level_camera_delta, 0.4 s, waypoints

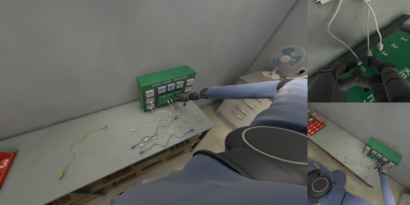R 245 812 795, -47 71 52, -85 -53 -3, 0, tips 0 -15 172, 15 12 175, -15 -25 119. Base. Head -24 47. Camera 927, 0 73 68, 100 1 0

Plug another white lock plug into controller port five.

R499501508503495501500t500524488i500474486m500500500 B500500500
